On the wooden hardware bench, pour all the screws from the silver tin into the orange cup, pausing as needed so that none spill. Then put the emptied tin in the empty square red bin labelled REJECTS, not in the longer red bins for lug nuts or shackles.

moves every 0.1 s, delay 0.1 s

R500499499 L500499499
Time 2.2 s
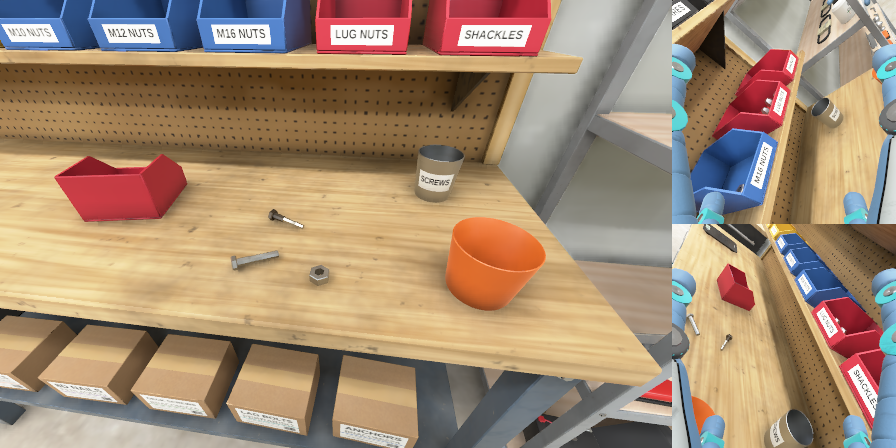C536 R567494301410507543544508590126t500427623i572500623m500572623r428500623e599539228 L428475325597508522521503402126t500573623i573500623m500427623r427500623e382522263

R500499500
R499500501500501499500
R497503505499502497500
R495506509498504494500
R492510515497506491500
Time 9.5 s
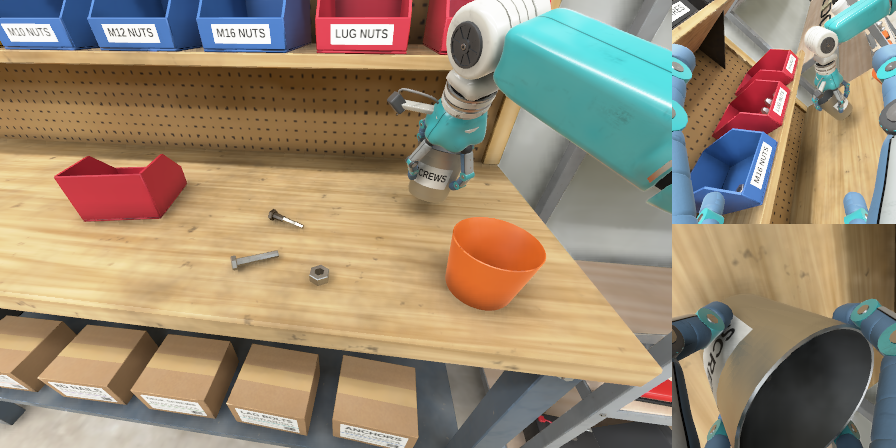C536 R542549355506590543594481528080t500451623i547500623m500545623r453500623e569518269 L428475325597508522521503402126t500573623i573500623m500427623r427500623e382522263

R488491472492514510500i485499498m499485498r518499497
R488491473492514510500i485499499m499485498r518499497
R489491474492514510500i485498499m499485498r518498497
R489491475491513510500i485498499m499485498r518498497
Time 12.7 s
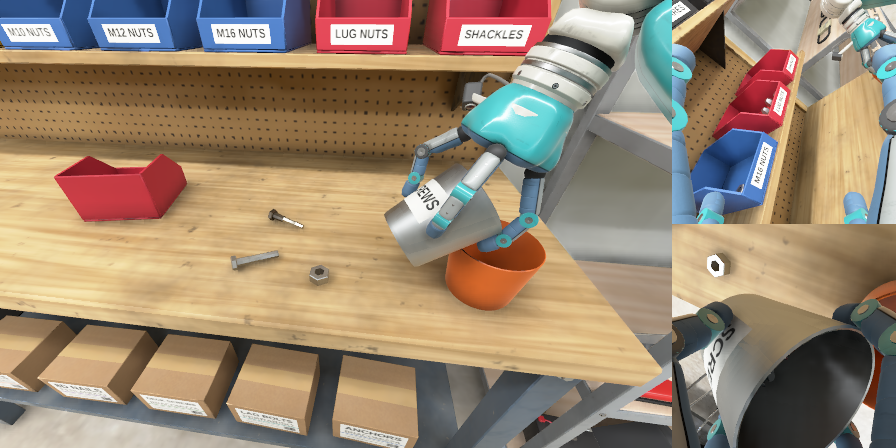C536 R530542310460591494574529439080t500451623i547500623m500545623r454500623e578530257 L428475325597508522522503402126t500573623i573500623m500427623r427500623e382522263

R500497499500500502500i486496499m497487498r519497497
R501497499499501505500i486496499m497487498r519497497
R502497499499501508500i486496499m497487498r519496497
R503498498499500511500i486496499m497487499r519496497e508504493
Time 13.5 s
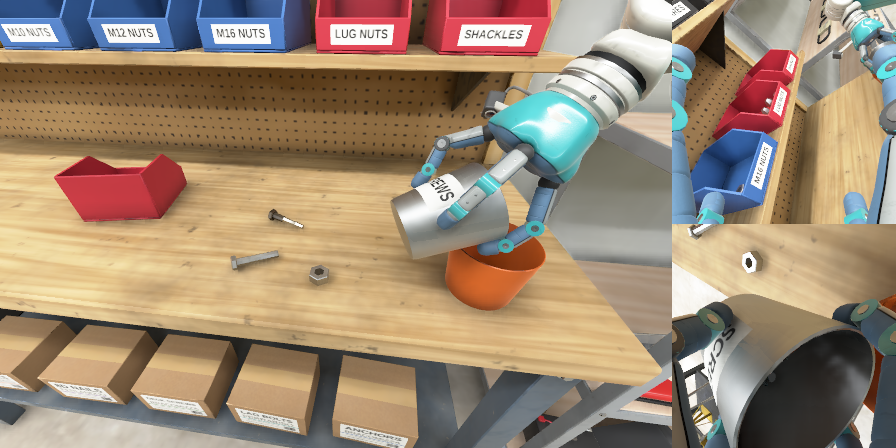C536 R532540310432573491561549437080t500451623i547500623m500545623r454500623e585532252 L428475325597508522522503402126t500573623i573500623m500427623r427500623e382522263

R508497500498500517500i486496499m496487499r520496497e510504492
R508497500498499516500i486496499m496487499r519496497e511502492
R507497500498500515500i486496499m496487499r519496497e509501494
R506497500498500512500i486496499m496487499r519496497
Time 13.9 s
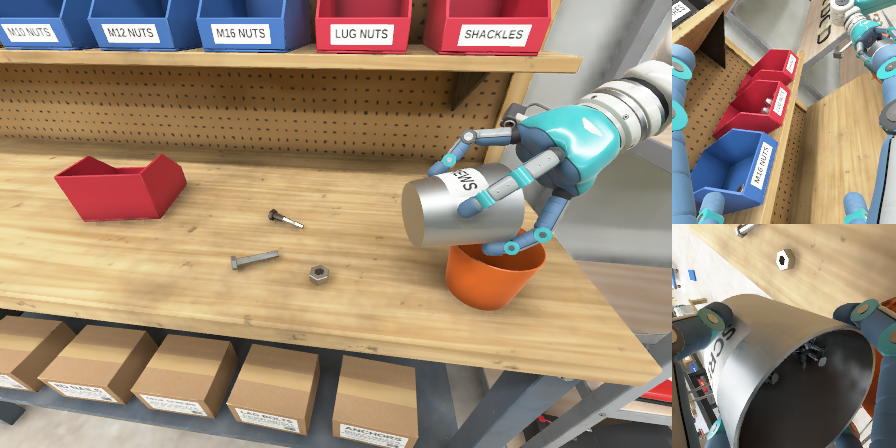C536 R535539310419557489549558435080t500451623i547500623m500545623r454500623e589533249 L428475325597508522522503402126t500573623i573500623m500427623r427500623e382522263

R505498499499500510500t500513499i486496499m496487499r519496497
R503497500499500509500i486496499m496487499r519496497
R503497500499500507500i486496499m496487499r519496497
R503497499499500506500t500512499i486496499m496487499r518496497
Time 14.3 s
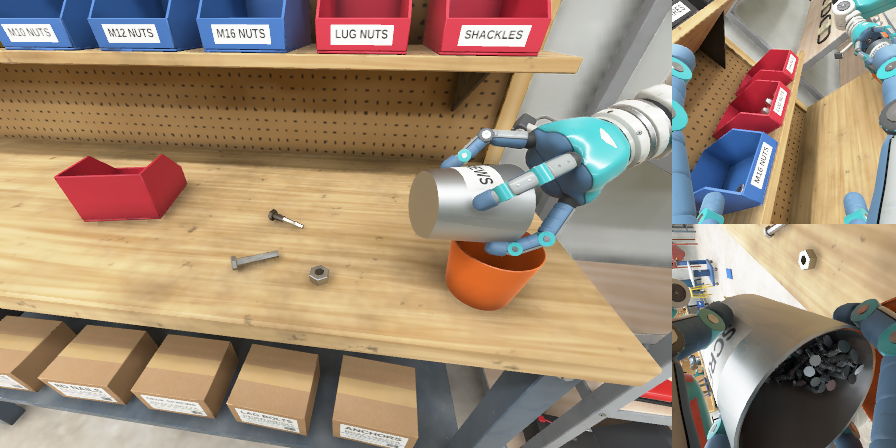C536 R537538310412546488541563434080t500452623i547500623m500545623r454500623e589534248 L428475325597508522522503402126t500573623i573500623m500427623r427500623e382522263

R503498499499500507500i486496499m496487499r518496497e503500498
R503498499499500507500i487496499m496487499r519496497
R504498500499500506500i487496499m496487499r519496497e506499499
R503497500499499507500i487496499m496487499r519496497e505499499
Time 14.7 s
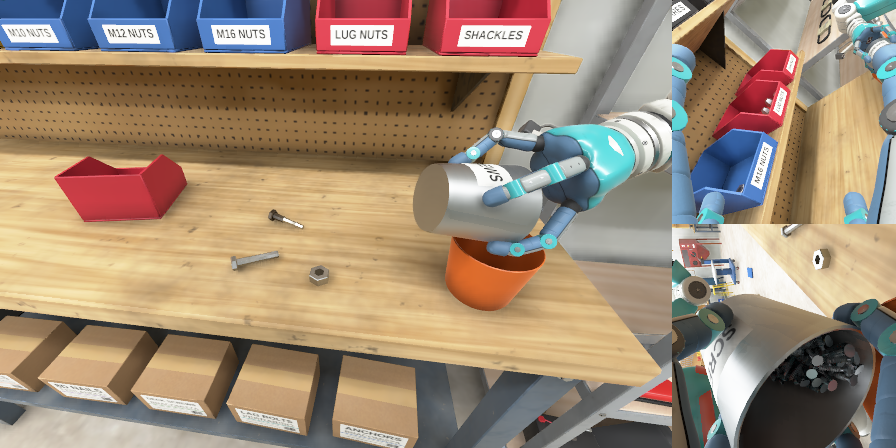C536 R538538310407535487534566433080t500452623i547500623m500545623r454500623e590534247 L428475325597508522522503402126t500573623i573500623m500427623r427500623e382522263

R503497500500499507500i487496499m496488499r519496497
R503498499500500507500i487496499m496488499r519496497
R503498499499500507500i487496499m496488499r519496497
R504498499499500507500i487496499m496488499r519496497
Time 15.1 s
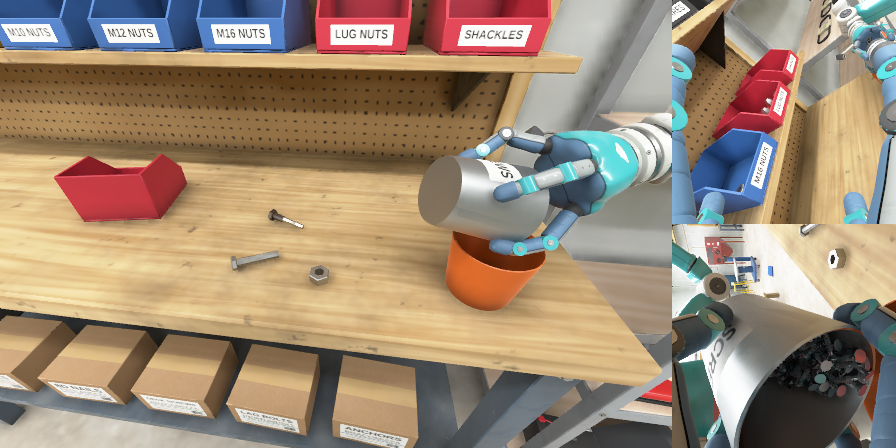C536 R540537310404525487527568432080t500452623i547500623m500545623r454500623e590534246 L428475325597508522522503402126t500573623i573500623m500427623r427500623e382522263

R504498500499500506500i487496499m496488499r518496497
R503498500499500506500t500514499i480500498m500481497r521500497
R503498500499500507500
R503499499499500507500
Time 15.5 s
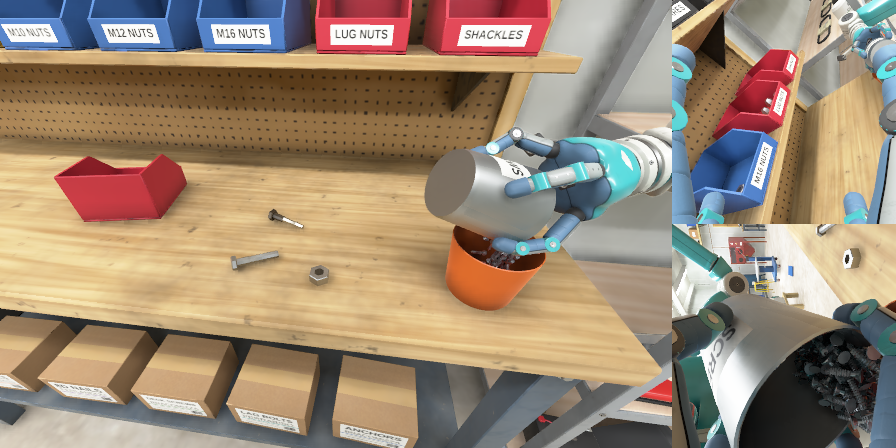C536 R541537311402517487521570431079t500452623i546500623m500544623r454500623e589535246 L428475325597508522522503402126t500573623i573500623m500427623r427500623e382522263

R504499499499500506500
R504499500499500506500e504499500
R504499500499500507500e506498500
R504499500499500507500e503498501
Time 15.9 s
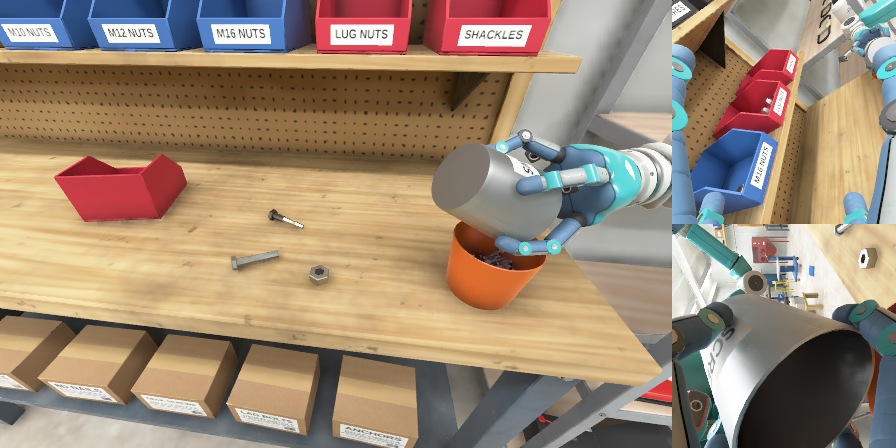C536 R543537311401505487513570430079t500451623i546500623m500544623r454500623e590534246 L428475325597508522522503402126t500573623i573500623m500427623r427500623e382522263

R504499499500500507500
R504499499499499508500
R504500500499499509500
R504499501499500509500
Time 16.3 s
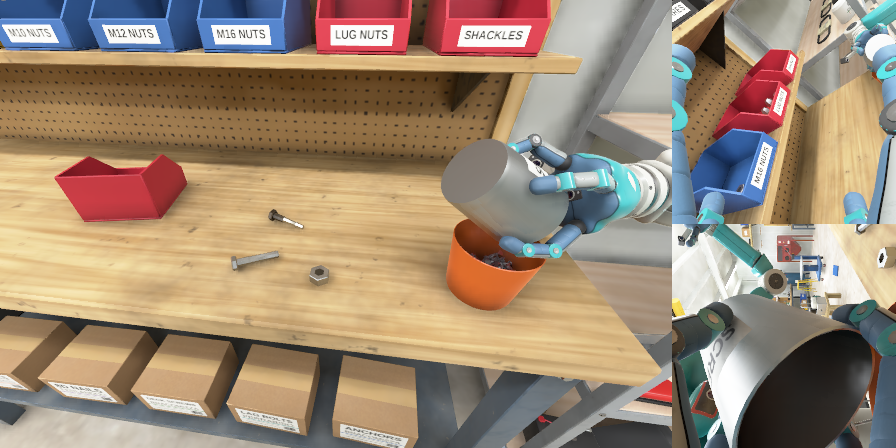C536 R545537311401494486506570429079t500451623i546500623m500544623r454500623e589534247 L428475325597508522522503402126t500573623i573500623m500427623r427500623e382522263

R504498500499500508500
R504498499499500506500
R503498499499500504500
hold
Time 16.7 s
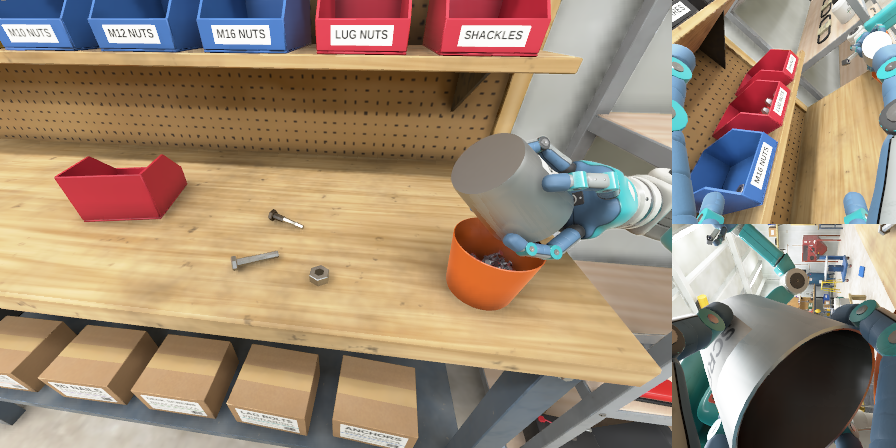C536 R546536312402484487499569428079t500451623i546500623m500544623r454500623e588534248 L428475325597508522522503402126t500573623i573500623m500427623r427500623e382522263

R500498499500500501500
R499499499
hold
hold
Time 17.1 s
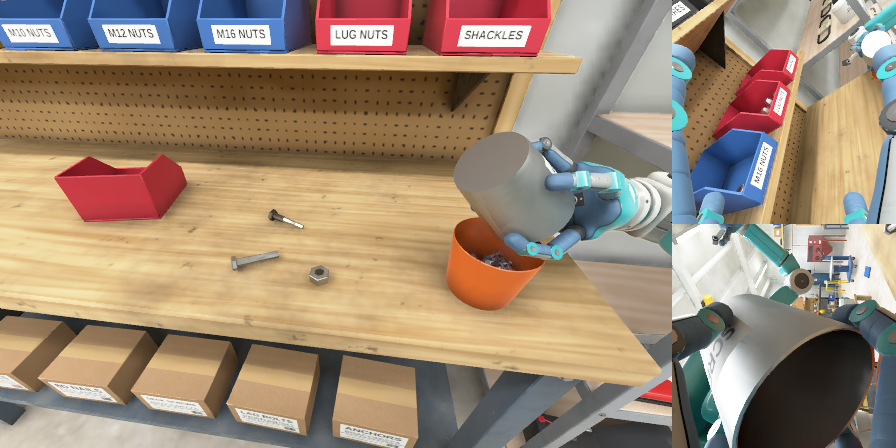C536 R546537311402483487498569428079t500451623i546500623m500544623r454500623e588534248 L428475325597508522522503402126t500573623i573500623m500427623r427500623e382522263

hold
R499498500501500499500
R498497500503499498500
R496497501506498497500
R493496502509497495500e506494507
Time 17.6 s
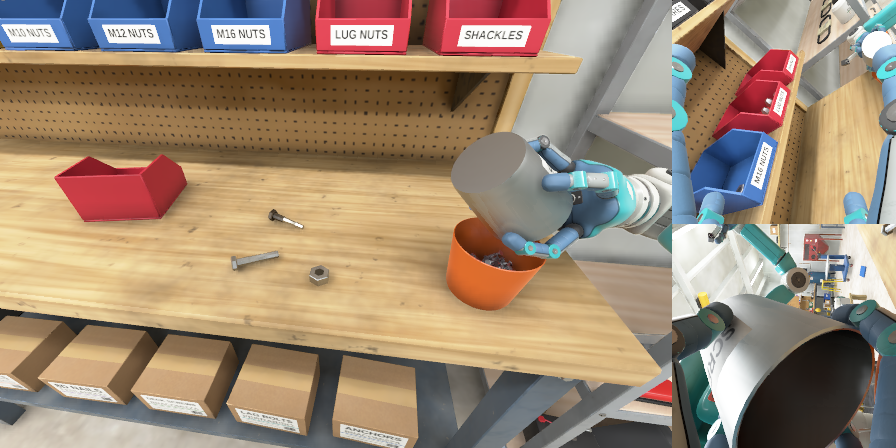C536 R545536312402487484501573431079t500451623i546500623m500544623r454500623e588533249 L428475325597508522522503402126t500573623i573500623m500427623r427500623e382522263

R490495503511497493500e508492508
R488495503513496492500
R487494503514495492500
R486494504515495492500
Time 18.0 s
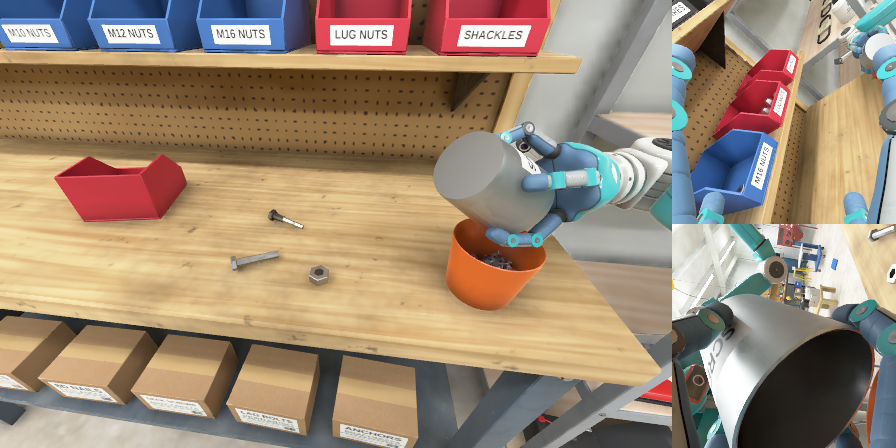C536 R539535313403503476515585449079t500451623i546500623m500544623r454500623e590530253 L428475325597508522522503402126t500573623i573500623m500427623r427500623e382522263

R486495504515496491500
R487496504515496491500
R487496503515495492500
R487496503516495492500
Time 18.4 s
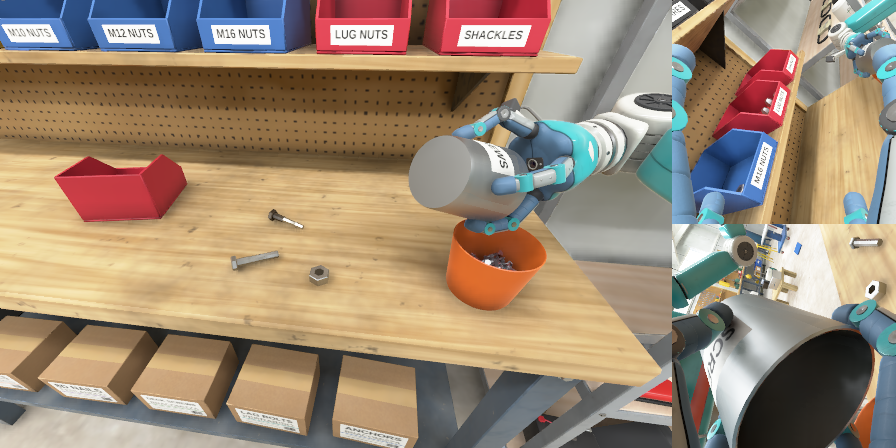C536 R534534315406519473528591468079t500452623i546500623m500544623r454500623e589526258 L428475325597508522522503402126t500573623i573500623m500427623r427500623e382522263

R486497503516495492500
R487499503515496492500
R487500502515496492500
R487502502515495492500
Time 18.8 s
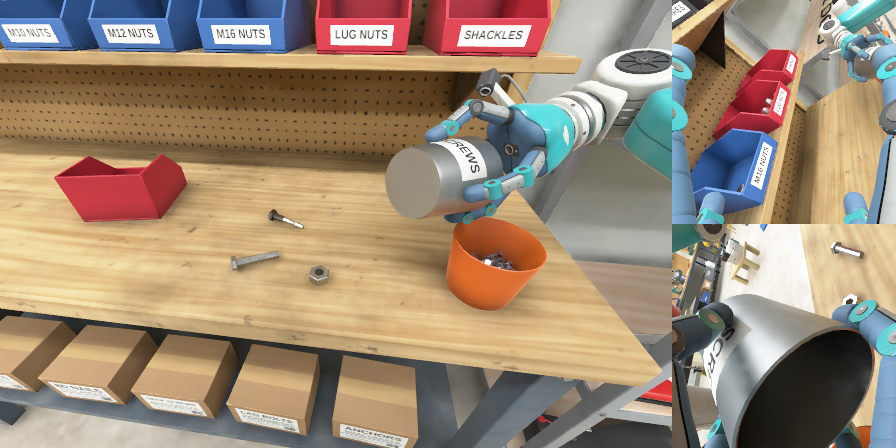C536 R529535316411537473540591492079t500452623i546500623m500544623r454500623e588524260 L428475325597508522522503402126t500573623i573500623m500427623r427500623e382522263

R487502502515495492500
R488503502515495492500
R489505502515496492500
R489506502516495492500
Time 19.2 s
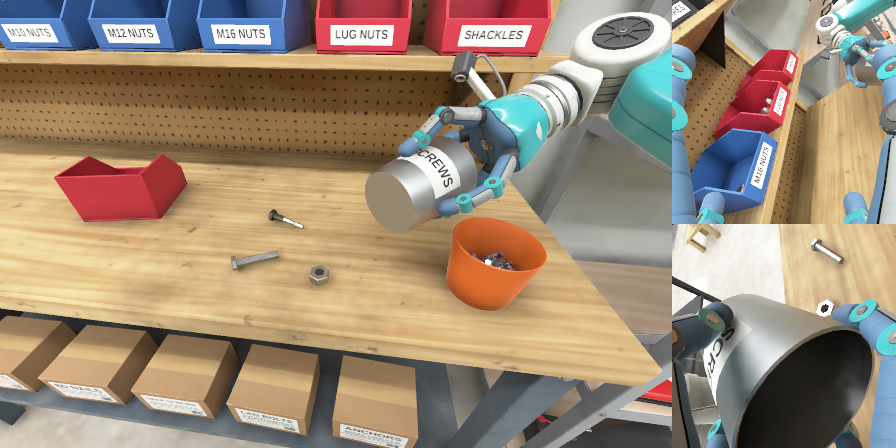C536 R523538318420555478552583519079t500452623i546500623m500544623r454500623e587523262 L428475325597508522522503402126t500573623i573500623m500427623r427500623e382522263

R489506502515495492500
R489506503515495491500
R490506504515495491500
R490506504515495491500
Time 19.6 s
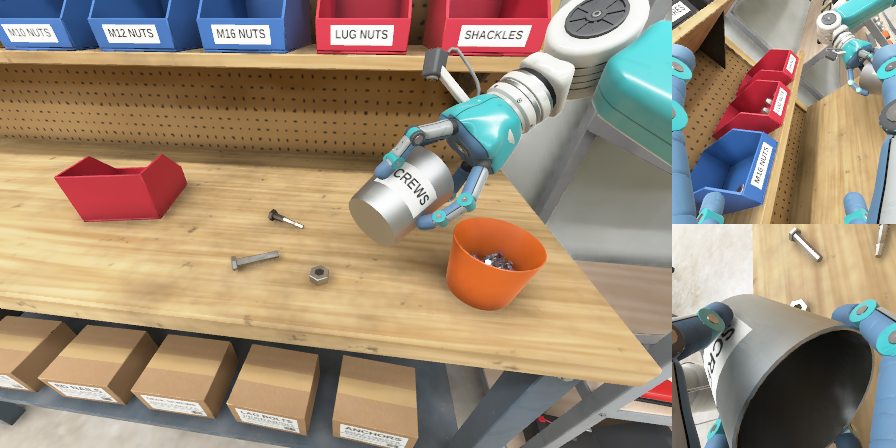C536 R519541320428568485559571539079t500452623i546500623m500544623r454500623e586522264 L428475325597508522522503402126t500573623i573500623m500427623r427500623e382522263

R490506504514495491500
R491504505514494491500
R491503507514494491500
R491502507514495491500
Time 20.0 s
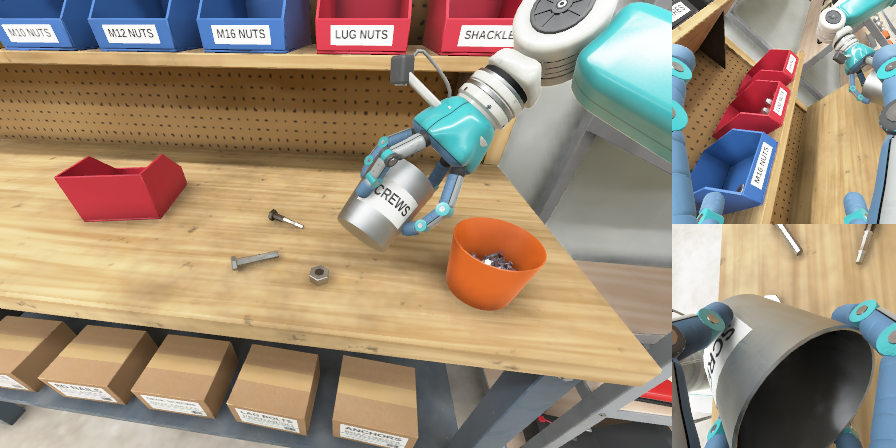C536 R515544323440580497563550560079t500451623i546500623m500544623r454500623e584520266 L428475325597508522522503402126t500573623i573500623m500427623r427500623e382522263

R491501508514495490500e492497505
R491501508514494490500
R490500509514494490500
R490499509514494491500
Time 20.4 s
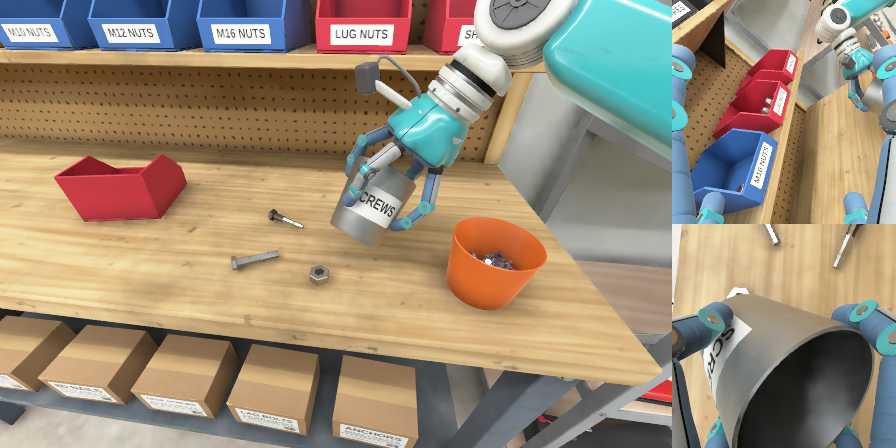C536 R511545327451587508563529572079t500451623i546500623m500544623r454500623e581518268 L428475325597508522522503402126t500573623i573500623m500427623r427500623e382522263

R491500509514494491500
R491500509514494490500
R491500509514494490500
R491501509514495490500
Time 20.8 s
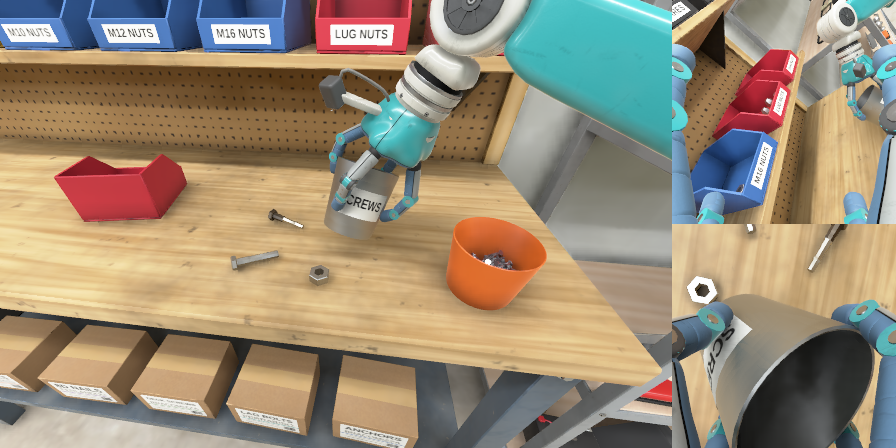C536 R507546331462590523558503581079t500451623i546500623m500544623r454500623e578515271 L428475325597508522522503402126t500573623i573500623m500427623r427500623e382522263

R491501509514495490500
R490502508514494491500
R491503508514494491500
R492503507512495492500
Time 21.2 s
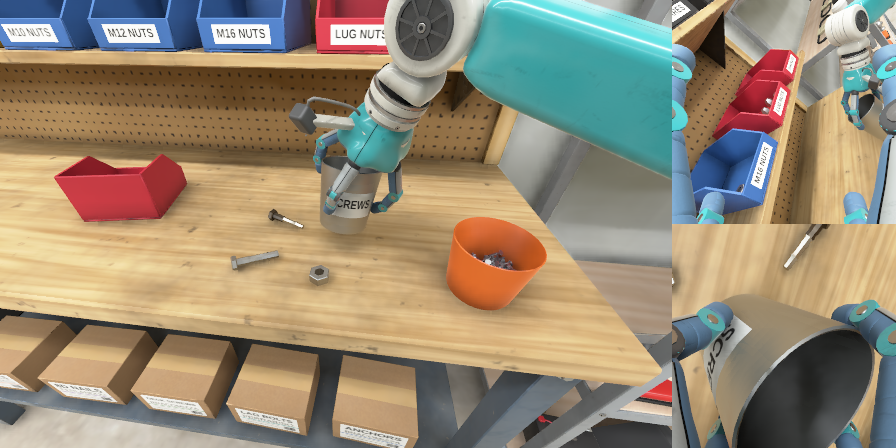C536 R503548336474587541548475584079t500451623i546500623m500544623r454500623e575513272 L428475325597508522522503402126t500573623i573500623m500427623r427500623e382522263

R493503506511496493500
R494502504508496494500
R496500502505497496500
R498499501503499498500
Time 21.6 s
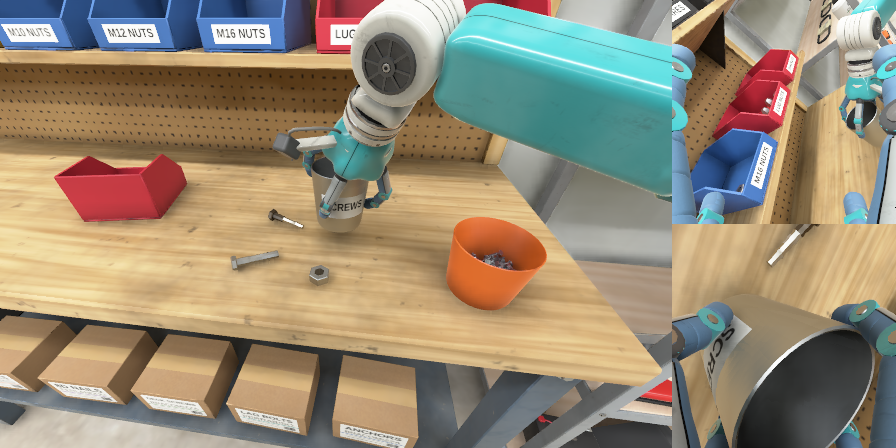C536 R501549338478584549542463583079t500451623i546500623m500544623r454500623e573513273 L428475325597508522522503402126t500573623i573500623m500427623r427500623e382522263

hold
hold
hold
R501501499
R501504499
